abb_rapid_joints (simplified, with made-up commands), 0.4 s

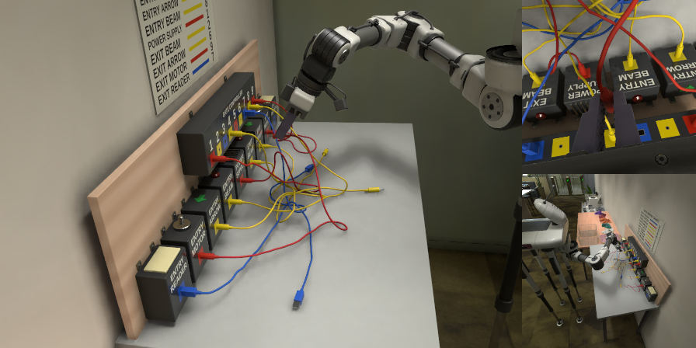R joints 58 104 -75 123 82 -80 66, 734 51 210, 52 4 -85, -7 100 1, 11. Torso joints 637. Base. Camera 516 1052 643, 24 -85 -47, -97 -23 -8
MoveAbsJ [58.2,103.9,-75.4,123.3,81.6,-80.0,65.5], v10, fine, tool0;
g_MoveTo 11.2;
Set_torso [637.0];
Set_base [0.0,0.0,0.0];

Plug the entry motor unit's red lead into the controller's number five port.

MoveAbsJ [56.9,102.3,-78.0,109.6,80.0,-78.4,55.9], v300, fine, tool0;
g_MoveTo 0.2;
Set_base [0.3,0.0,0.0];
